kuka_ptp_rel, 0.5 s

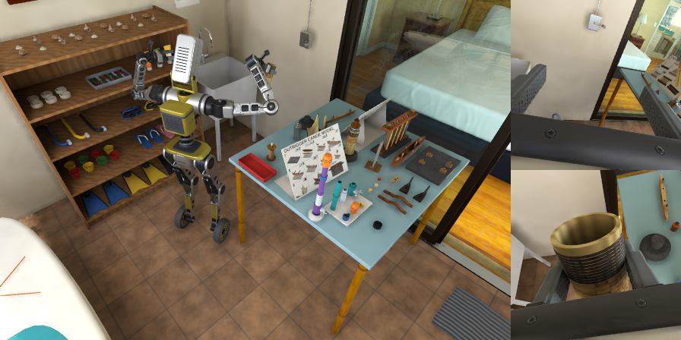R joints 90 71 -39 120 -117 107 50, 433 -386 1316, 77 -28 -57, -34 -94 0, 56. L joints 36 58 39 139 -81 80 24, 317 252 1363, 80 -60 -7, -60 -80 6, 110. Torso joints 465. Base. Camera -1340 -1054 2211, 67 29 -68, 40 -92 0

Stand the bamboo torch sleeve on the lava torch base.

R: PTP_REL {A1 0.09, A2 0.01, A3 0.06, A4 0.12, A5 0.07, A6 0.12, A7 0.06}
R: GRIP(45.6)
L: PTP_REL {A1 0.00, A2 -0.05, A3 0.23, A4 0.03, A5 0.13, A6 0.14, A7 0.02}
SET_base({forward 149.4, left -15.1, turn_left -11.32})
